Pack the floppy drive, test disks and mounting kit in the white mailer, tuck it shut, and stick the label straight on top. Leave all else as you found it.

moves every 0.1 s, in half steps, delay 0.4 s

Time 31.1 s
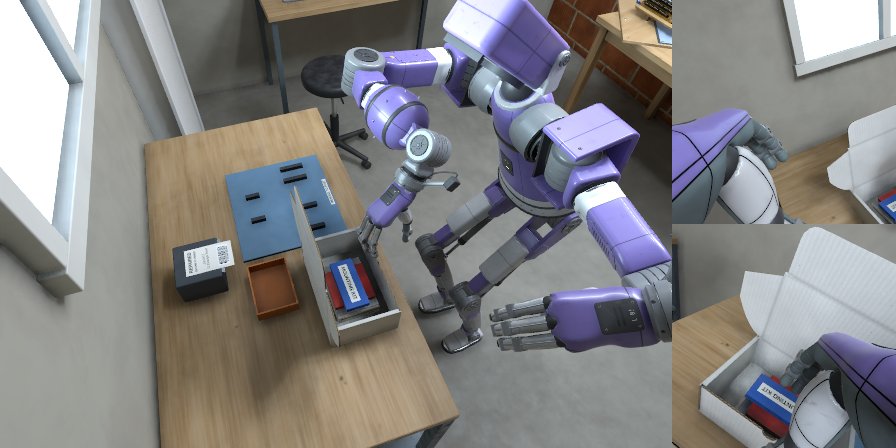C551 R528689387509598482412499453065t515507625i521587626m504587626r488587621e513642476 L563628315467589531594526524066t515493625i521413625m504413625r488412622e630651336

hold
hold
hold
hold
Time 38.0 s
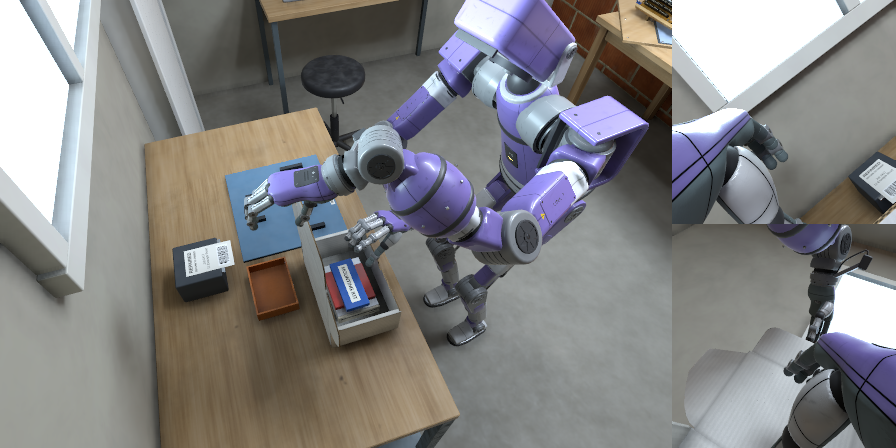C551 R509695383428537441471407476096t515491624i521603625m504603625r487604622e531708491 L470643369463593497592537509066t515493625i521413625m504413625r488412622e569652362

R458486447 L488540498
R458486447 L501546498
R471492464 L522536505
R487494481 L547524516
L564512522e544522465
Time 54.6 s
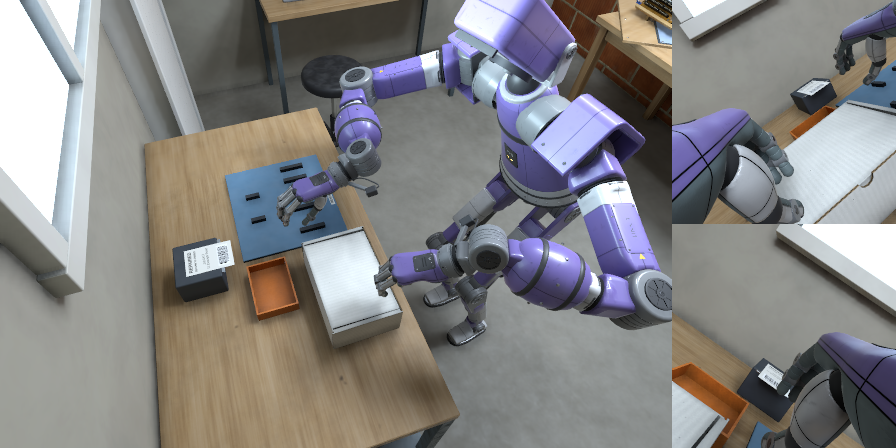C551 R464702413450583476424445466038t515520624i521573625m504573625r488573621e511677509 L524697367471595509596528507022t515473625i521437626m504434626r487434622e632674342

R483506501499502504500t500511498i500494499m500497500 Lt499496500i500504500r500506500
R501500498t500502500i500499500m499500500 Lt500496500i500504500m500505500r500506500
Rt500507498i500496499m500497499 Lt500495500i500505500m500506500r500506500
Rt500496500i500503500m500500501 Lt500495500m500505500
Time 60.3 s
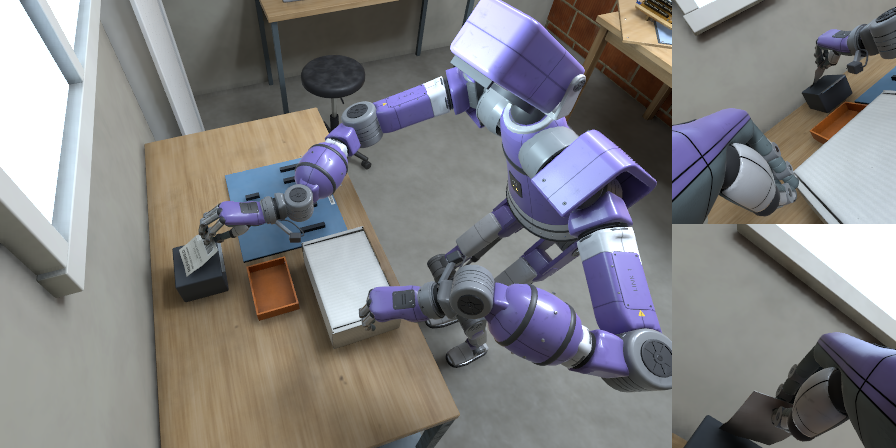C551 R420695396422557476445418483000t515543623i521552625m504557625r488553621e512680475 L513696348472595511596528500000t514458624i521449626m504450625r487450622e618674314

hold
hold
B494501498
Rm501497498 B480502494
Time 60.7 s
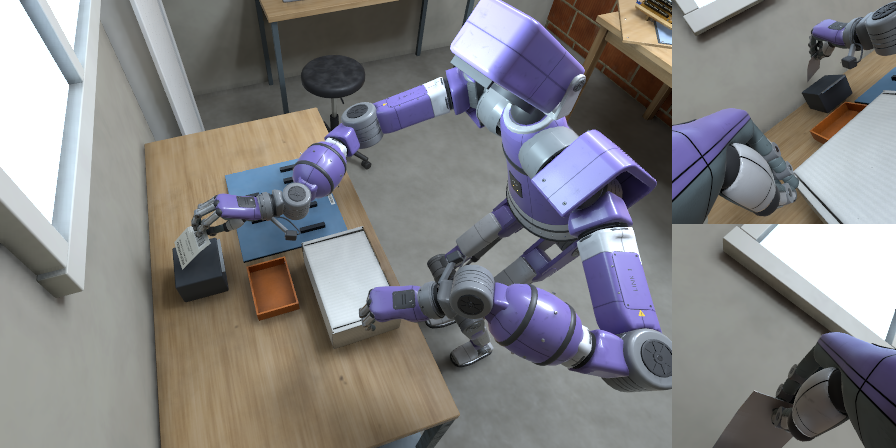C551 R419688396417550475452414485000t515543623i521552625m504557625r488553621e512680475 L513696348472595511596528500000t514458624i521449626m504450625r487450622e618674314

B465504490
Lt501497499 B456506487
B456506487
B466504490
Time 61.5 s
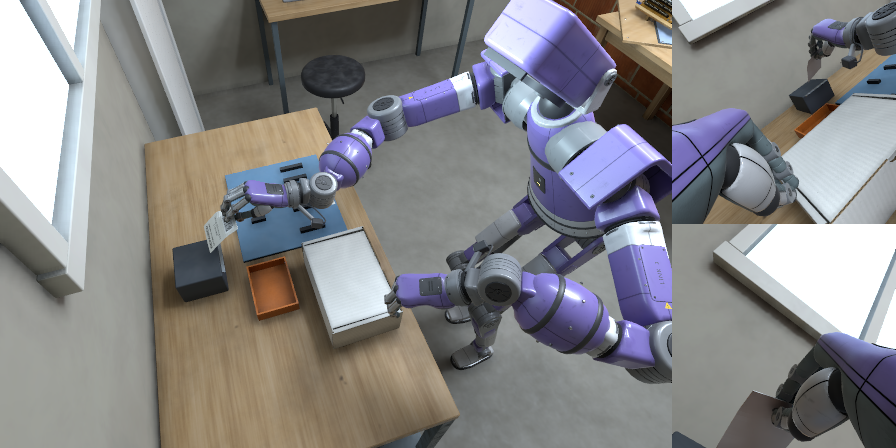C551 R438688408416550478452413487000t515543623i521552625m505557624r488553621e535680483 L530696356472595512596528496000t514458624i521449626m504450625r487450622e633674319

hold
hold
hold
hold
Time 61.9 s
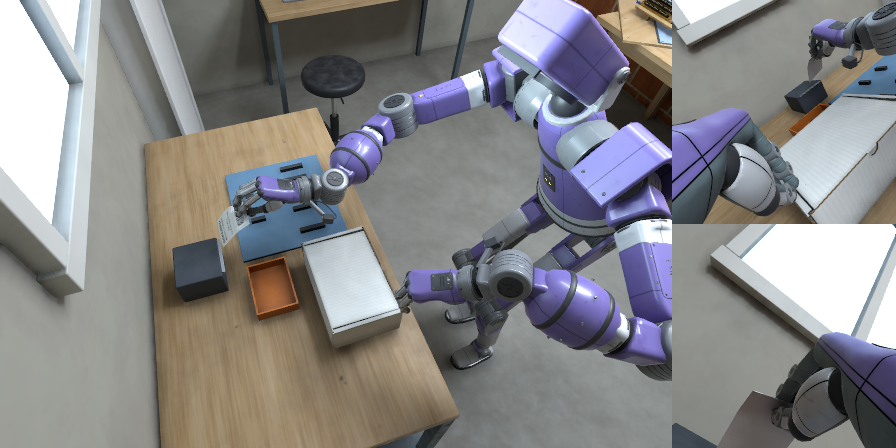C551 R439689409416550479451414487000t515543623i521552625m505557624r488553621e536680484 L531696357473595512596528495000t514458624i521449626m504450625r487450622e634674319

R541500483496500499500 L484502504498510499500
R582500464492502498500 L470504508498518501500
R597502456493504496500e510524503 L465504510498520501500
R597500456493502496500e508520494 L465504510498522501500
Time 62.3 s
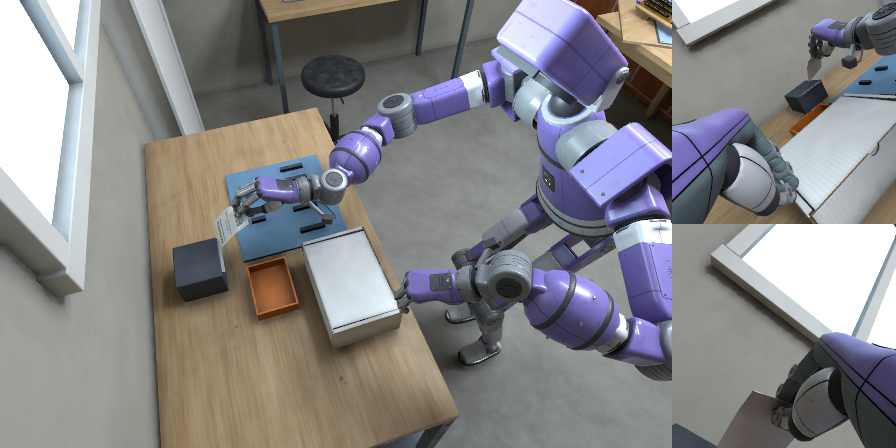C551 R439688409416550479452413487000t515543623i521552625m505557624r488553621e536680484 L531696357473595512596528495000t514458624i521449626m504450625r487450622e634674319

R596502458492502498500e510522488 L464504510498522501500
R599502457490502497500e513526479 L464504510496522501500
R596502458491502495500e513526471 L466504508496520501500
R597500456493502496500e515524465 L466504508498520501500
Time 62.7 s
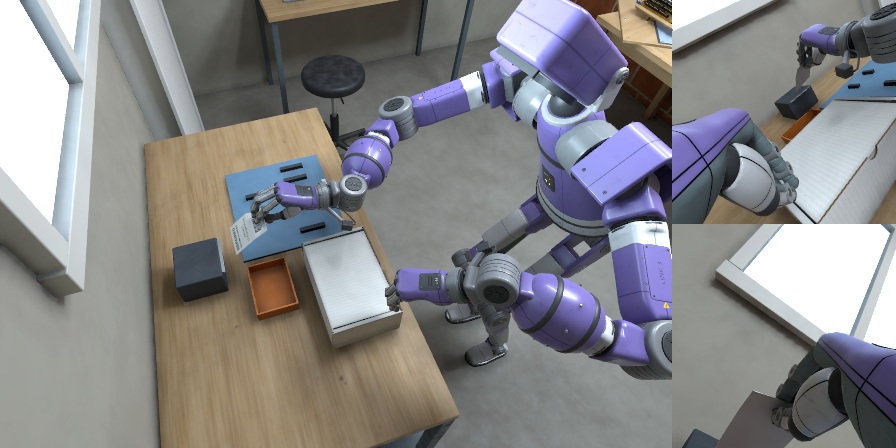C551 R456688402417551477450414492000t515543623i521552625m505557624r488553621e538685485 L525697359474595514594528483000t514458624i521449626m504450625r487450622e626678321

R599502457492502498500e517526457 L464504510498522501500
R597500456490504497500e521524452 L464504510496522501500
R594504458491504495500t502508498e524524449 L465506510496520501500
R589510460493502496500e525524451 L464504508498520501500
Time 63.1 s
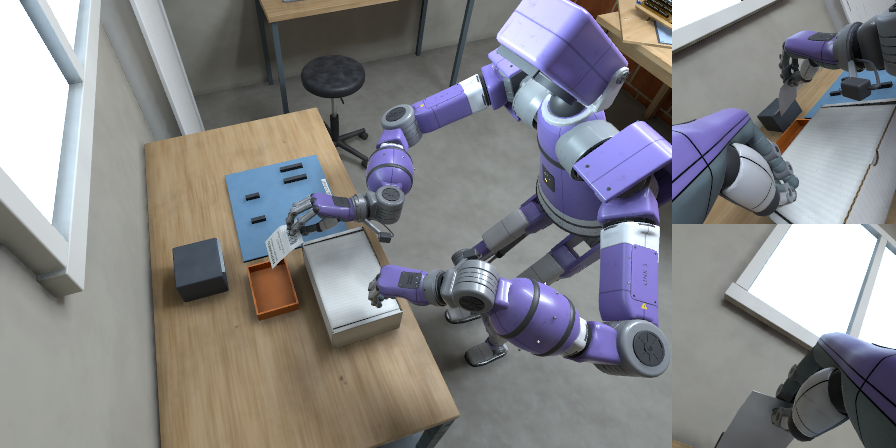C551 R477688393418551475447415499000t515543623i521552625m505557624r488553621e540690479 L517698361476596516590528467000t514458624i521449626m504450625r487450622e617681324

R563530477497500495500e523524472 L464504508498520501500
R535550494500500492500e519524491 L464504510496522501500
R522556505503500489500t502509497i499491497m500497499 L464504510496522501500
R521550506507500485500 L465506510498520501500
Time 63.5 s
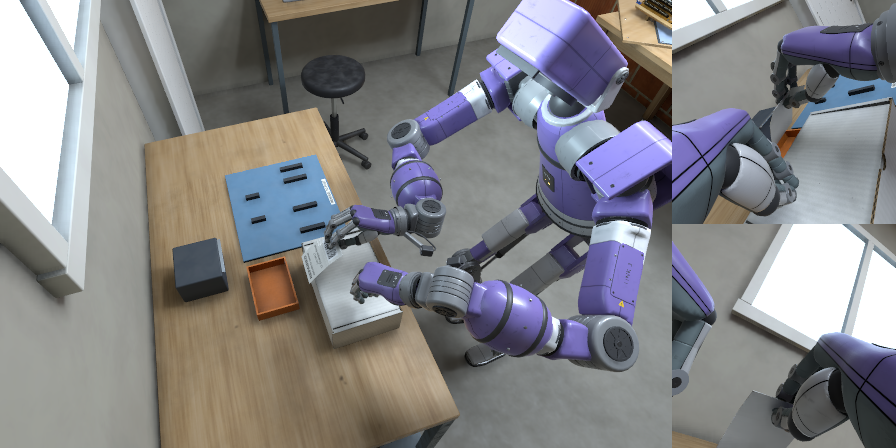C551 R498689383419552473445417505000t515542623i521552625m505557624r488553621e545695469 L510699363478596517583528452000t514458624i521449626m504450625r487450622e606683328

R519542506505500485500 L466504508498520501500
R515536505504500487500 L468504509496520501500
R507522504503500490500t502511496i500491496m500497499 L479502506
hold
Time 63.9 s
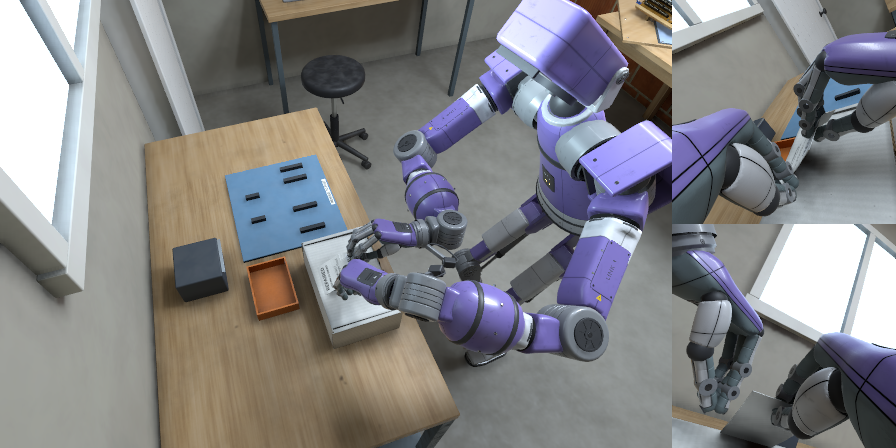C551 R506699382422557474440420505000t515542624i520552625m505557624r488553621e549701468 L502700365481596519574527438000t514458624i521449626m504450625r487450622e596682333

L500500500500500500500
hold
hold
Li500502499
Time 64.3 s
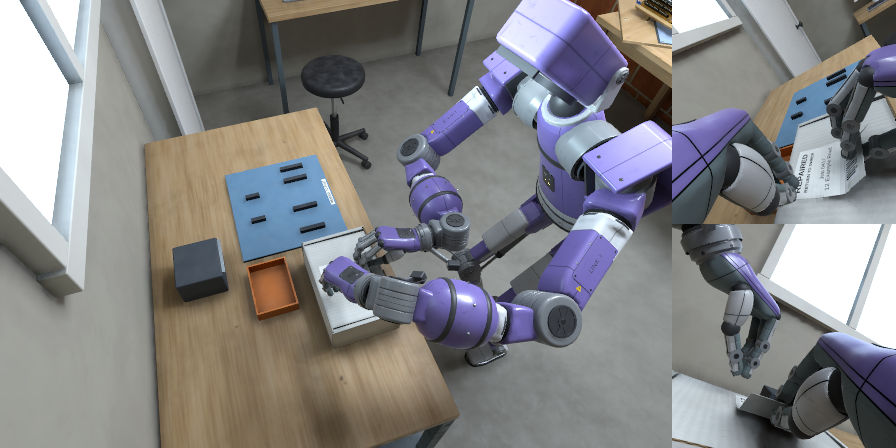C551 R509706383428564475433426503000t515542624i521552625m504556624r488553621e551703469 L496700367482597519566526430000t514458624i521449626m504450625r487450622e589680338

hold
R499500502500498500500 L494506521
R499500502499492502500 L480516559
R499500504499490502500 L478528566500502500500
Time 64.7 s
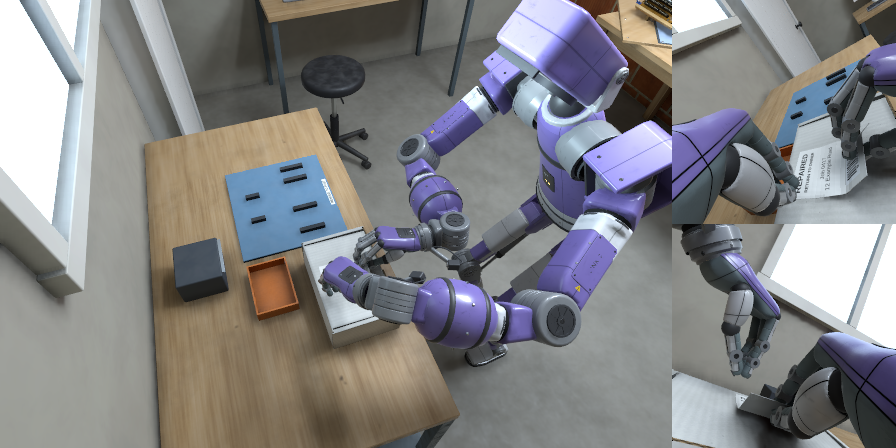C551 R509706383428564476433426503000t515542624i521552625m504556624r488553621e551703469 L496700367482597519566526430000t514458624i521449626m504450625r487450622e589680338

L490532534
R500500500500498500500 L500534508
L501530498
Rt501505498i500495498m500499499 L500522500t500498499
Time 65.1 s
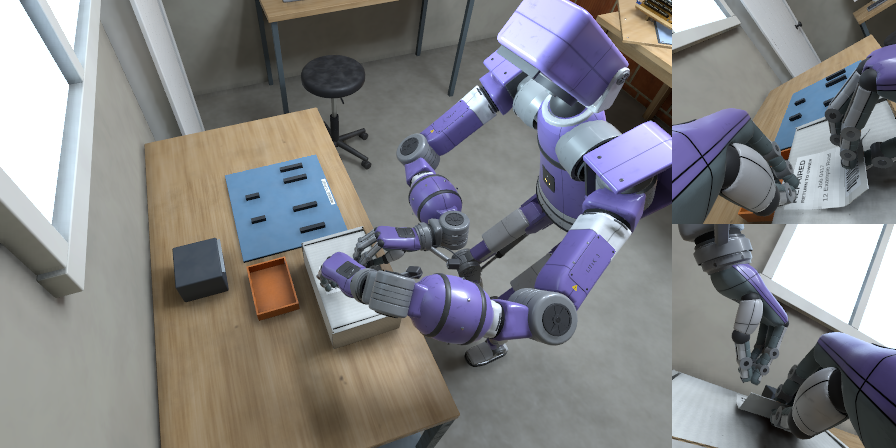C551 R509706383428564473434425500000t515542624i521552625m504556624r488553621e550703471 L494703375482597519566526429000t514458624i522448625m504450625r487450622e586683341

Rt501500500i500499500m500499500 Lt501488495i499508497m500504498
Rt500499500i500501500m500501500r500501500 Lt503479490i498515494m500507496
Rt500498500i500502500m500502500r500502500 Lt504474487i498518492m501509495
Rt501498500i500502500m500503500r500503500 Lm501508496
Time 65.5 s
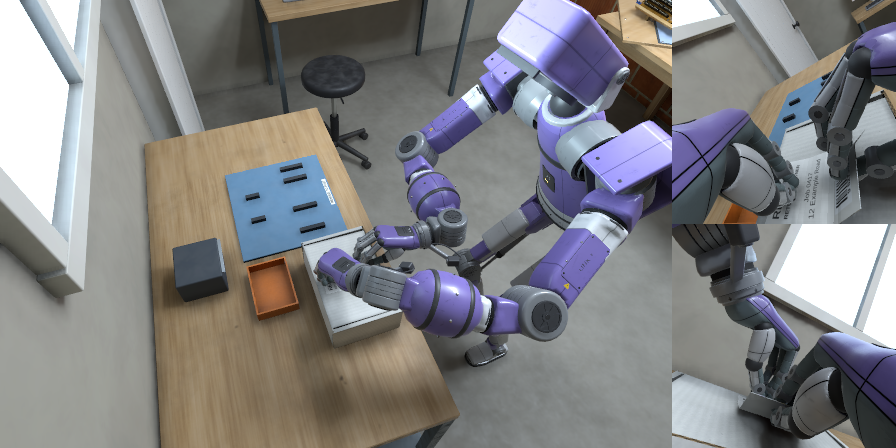C551 R509705383428564472434425499000t515542624i521552625m504556624r488553621e550703472 L493707377482596519565527429000t515456623i522448626m504450625r487450622e586685342

Rt500497500i500503500m500504500r500504500 L501516498
Rt500489500i500510500m500509501r500509500 Li501520491
Rt500487500i500510500r500509501 Lt505476488
Rt501487500m500504501r500507501 Li501521491
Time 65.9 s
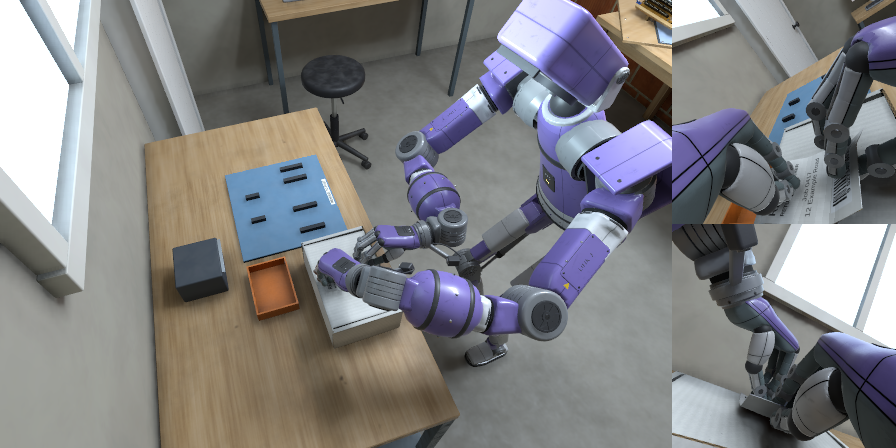C551 R509706383428564472434425499000t515540624i521554625m504557624r488554621e550703472 L493708377481596519565527429000t514453622i519448626m505451624r487450622e586685342

Rt501490500
Rm500499500
hold
L493516496
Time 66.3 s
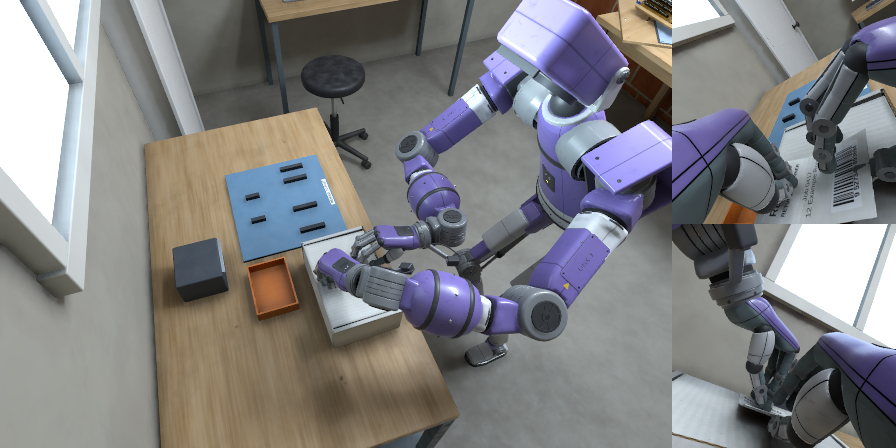C551 R509706383428564472434425499019t514530624i521563625m504566625r488564621e550703472 L493708377481596519565527429000t514452622i522448626m505451624r487450622e586685342

Rt500497501 L480516492
R498502499t500498501 L476514491
R502500501t499499501 L484516491i499522490r500504500
R506498502t499499501e496496501 L492516493
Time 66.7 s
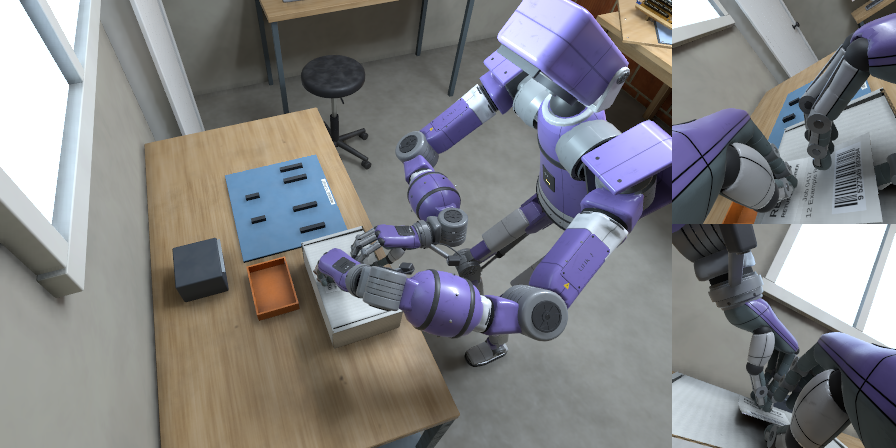C551 R509705383428564472434425499024t516526623i521565625m504565625r488566622e550703472 L493708377481596519565527429000t514452622i520447626m504451624r487450622e586685343

R511496503t499500501
R520492508t500501500 Li498519491r500497499
R533486510t500503500
R529488509t500503500
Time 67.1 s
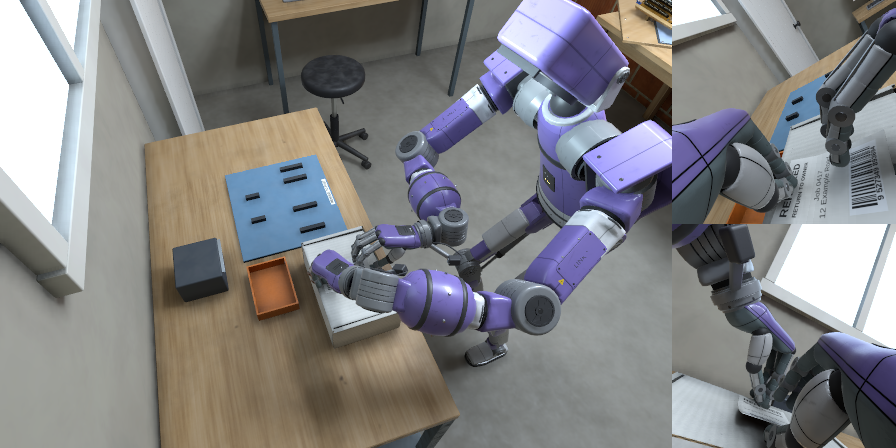C551 R510705383428564472434425499025t515525624i521565625m504565625r488566622e550702472 L489708376482596520565527429000t514452622i521448626m505451624r487452622e583684345

R513494504
hold
hold
hold
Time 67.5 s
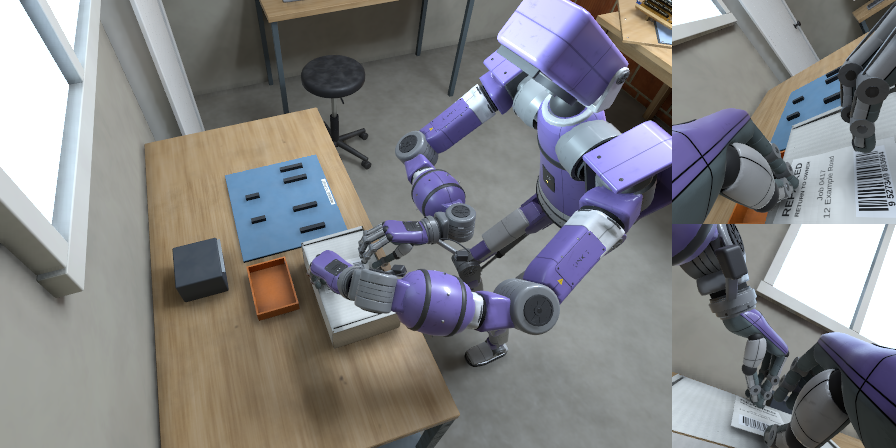C551 R516703385428564471434425499023t515527625i521565625m504565625r488566622e550703472 L489708376481596519565527429000t514452622i521448626m504451624r487450621e583683345

hold
hold
R497502497
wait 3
R488476532t500498500i500503500m500502500r500503500e484486526 L500502500
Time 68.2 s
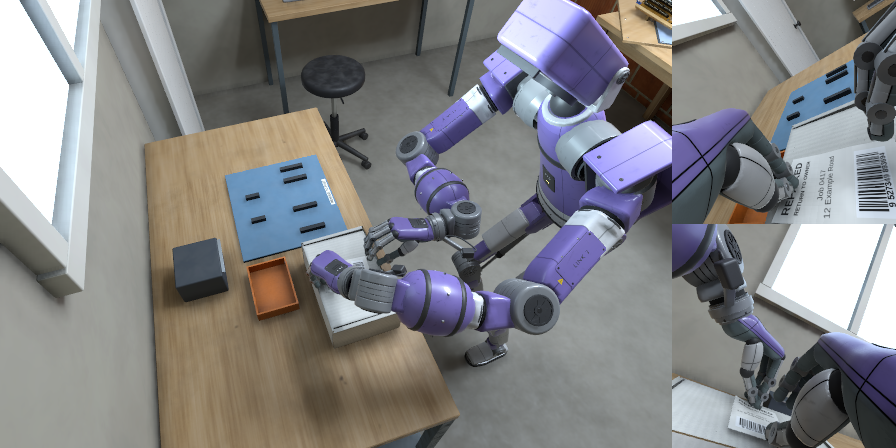C551 R517702386428564472434425499022t515528625i521565625m504565625r488566622e550703472 L489708376481596519565527429000t514452622i521448626m504451624r487450621e583683345

R476454564501502498500e474478553 L504490501499502498500
R465454579501502496500t500495500i500505500m500505500r500505500e475476570 L517488507
R458466581502502494500t500498500i500502500m500502500r500501500e480478578 L528494511
R454472582502500492500t500494500i500505500m500506500r500505500e485476583 L525512508
R453474580502500492500t500498500i500502500m500502500r500502500e489476583 L515522505
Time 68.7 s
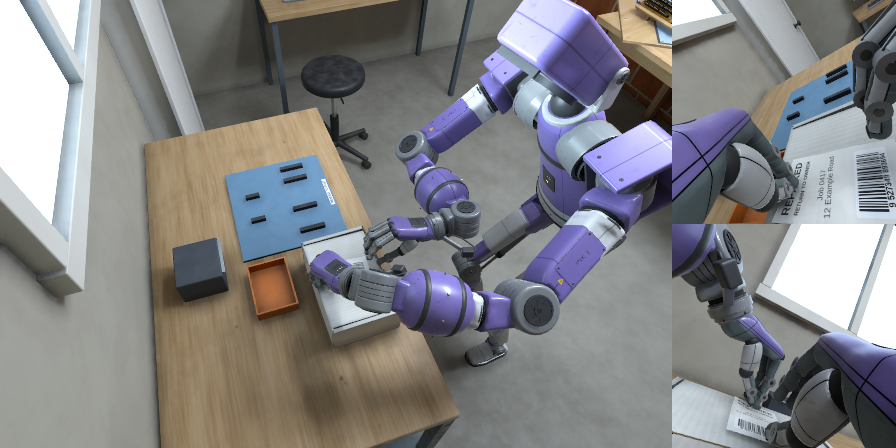C551 R515699390428564472434425499024t515527625i521566625m504566625r488567622e547701478 L489708376482597519565526429000t514452622i521448626m504451624r487450621e583683345

R450474581502500494500t500494500i500506500m500506500r500506500e494472582 L523518507
R454476576502500494500r500505500e498470577 L536514511
R474486544 L546514514t504483492i498515493m500505497
R492496514 L550514513t502492496i499509496m499502499e541510475
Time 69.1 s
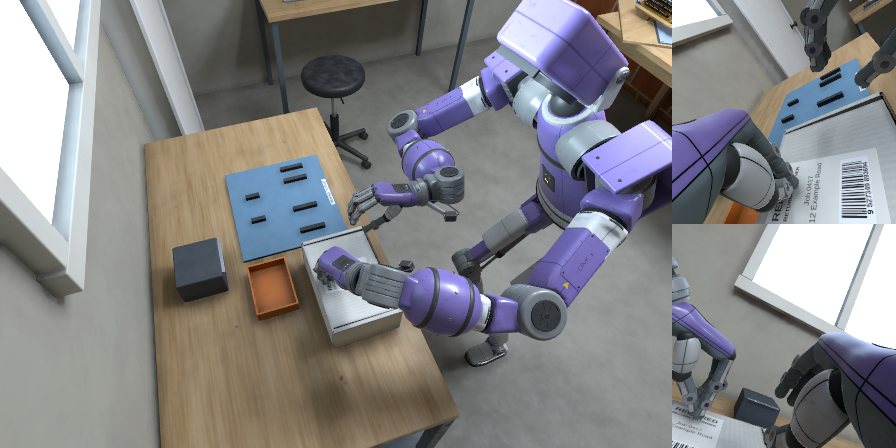C551 R506691408431568473430429499034t515522625i521571625m504572625r488572622e544696496 L494708378482597519565526428000t514452622i521448626m504451624r487450621e587685342

L548514513
L546512514t504482491i501517493m501507498
L534512510t505477488i498520491m502508497
R500500500 L521512506
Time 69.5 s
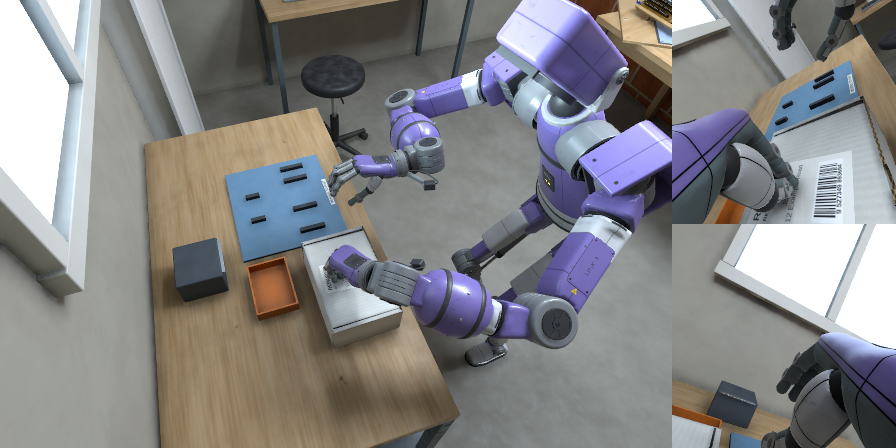C551 R499687421434570473428431498043t515518625i521576625m504576625r488577622e544692507 L501708380481596519565527429000t513452622i519447626m504450624r487450621e594688337

L502512501i495513493m501508496
L485512495i497514493
L466510488
L449510482t505481490
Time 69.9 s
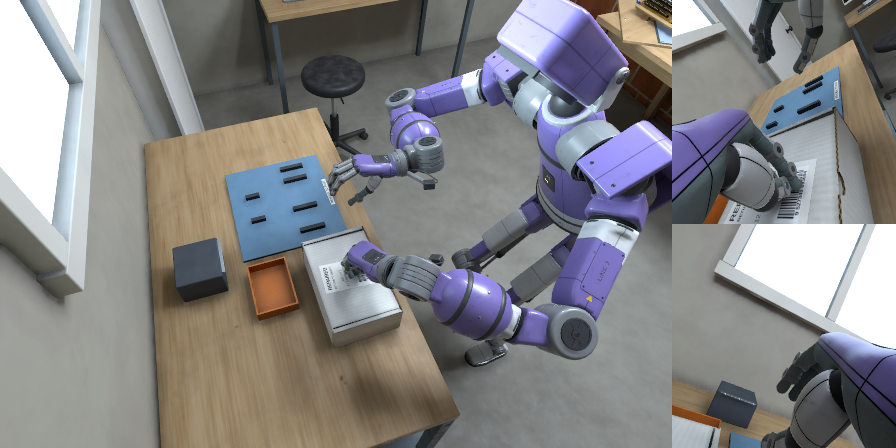C551 R499687421434570474428431498043t515518625i521576625m504576625r488577622e544692507 L509708382481596519565527429000t514448620i523453624m504450624r487450621e600689334

L441510482
L443510483t504488494i499510496m502505499
L457510485t502496497i500505498m501503500
L472508489t501505500i501500500m500500501
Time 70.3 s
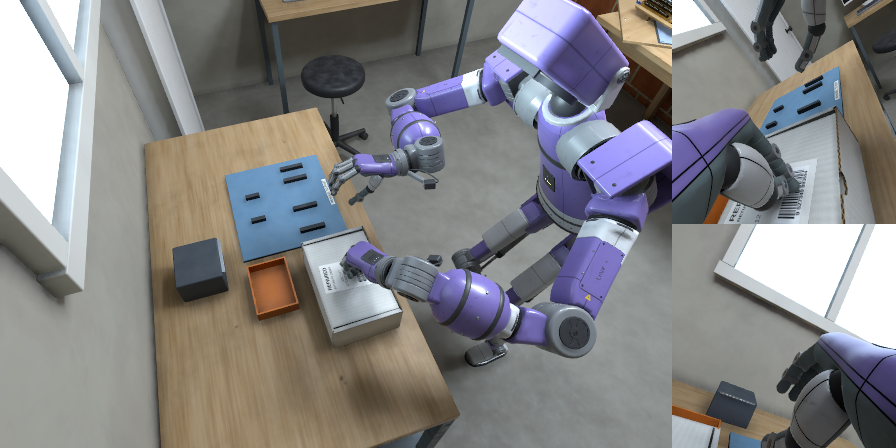C551 R499687421433570474428431498043t515518625i521576625m504576625r488577622e544692507 L505708381482596519565526428000t513448620i521453624m503451624r487450621e595688337

L483494493t500507501i501499501m500500502
L497476491t499506501i501498501m500499502
L526458468t499508502i501496501m500497501r500497500
L554450439t498510502i502494501m499495501
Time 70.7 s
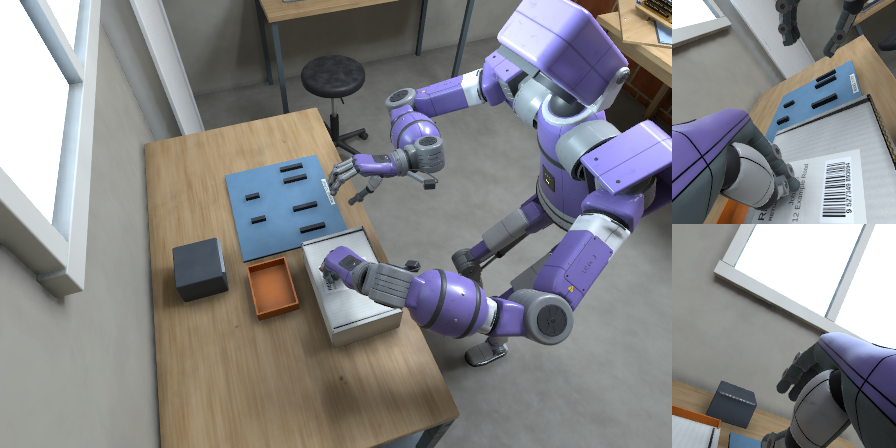C551 R499687421433570474428431498043t515518625i521576625m504576625r488577622e544692507 L495708378482596519565526428000t514449620i522452625m503451624r487450621e587685342

L567448424t498517502i502487503m499490501r500492500e556476446
L566450426t498513502i502490503m499492502r500496500
L565448426t500513502i501487502m500490501r500493500
L561454429t501511501i500487501m501489500r500491500
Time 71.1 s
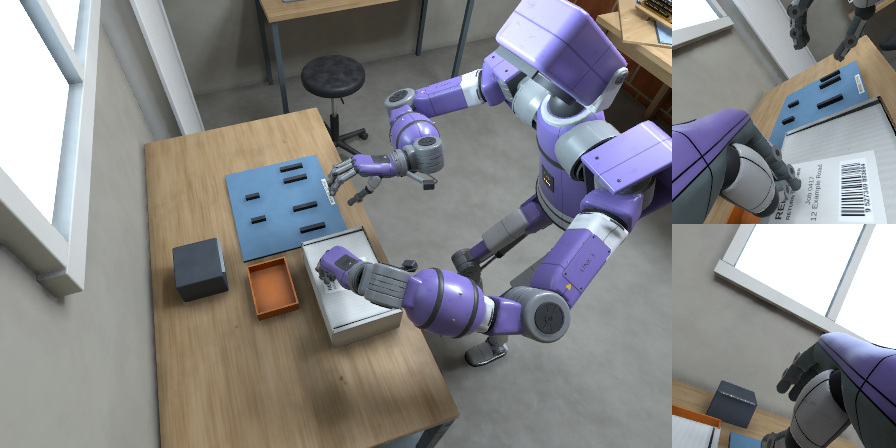C551 R499687421434570474428431498043t515518625i521576625m504576625r488577622e544692507 L498702373483597519565526428000t514452620i523452625m503451624r487448621e591682337

L539472455t501511501i499491499m501489500r500488500
L512492487t501507501i499491499
L500500500t501503501i498496499
Li498498499
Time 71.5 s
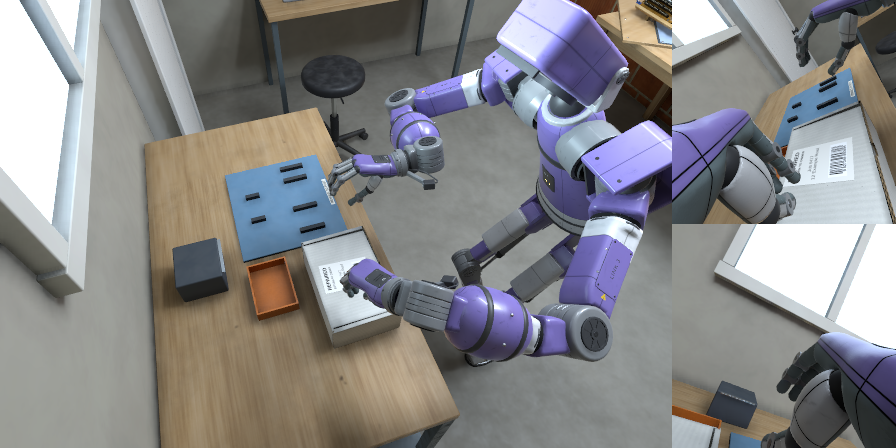C551 R499687421434570474428431498043t515518625i521576625m504576625r488577622e544692507 L512691356482597519565526429013t512468622i525440628m502439626r487440621e603677327

hold
Lt501500500
Lt502499501i499500499m501500499
R501500502
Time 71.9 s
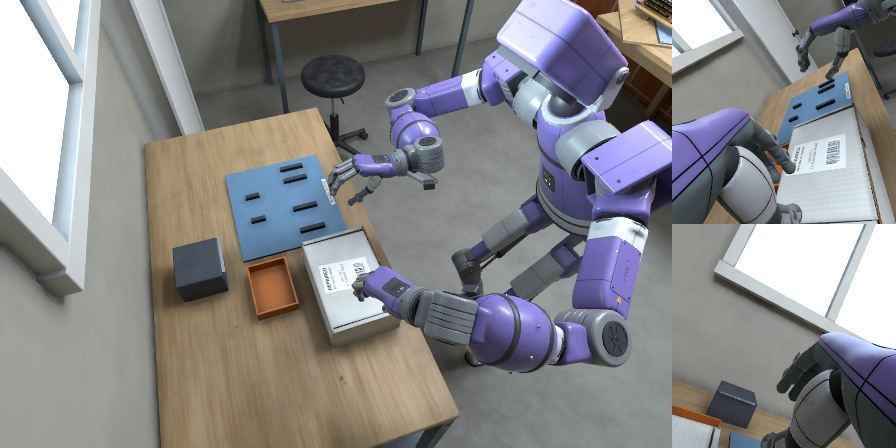C551 R499687421434570474428431498043t515518625i521576625m504576625r488577622e544692507 L515688353482597519565526428031t513477623i523430627m503430626r487430621e605677326

hold
hold
hold
hold
hold
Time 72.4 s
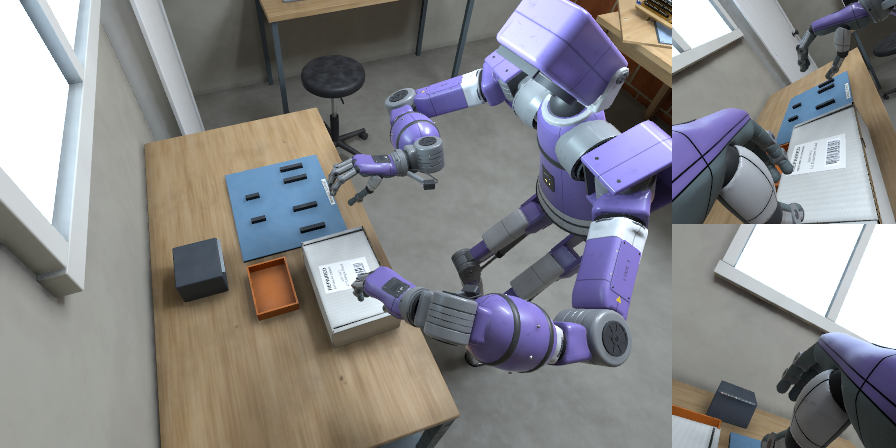C551 R499687421434570474428431498043t515518625i521576625m504576625r488577622e544692507 L515688353483597519565526428030t515476624i521431625m504431625r487430621e605677326

hold
hold
hold
hold
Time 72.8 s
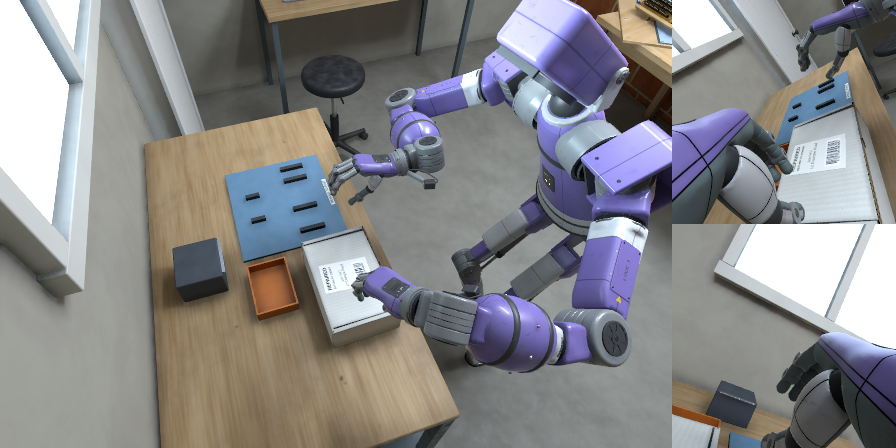C551 R499687421434570474428431498043t515518625i521576625m504576625r488577622e544692507 L515688353483597519565526428030t515476624i521431625m504430625r487430621e604677326

hold
hold
hold
hold
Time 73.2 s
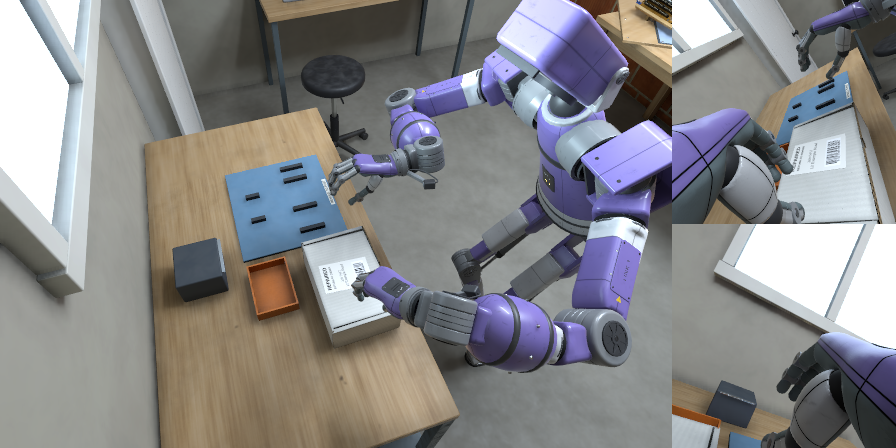C551 R499687421434570474428431498043t515518625i521576625m504576625r488577622e544692507 L515688353483597519565526428030t515476624i521431625m504430625r487430621e604677326

done
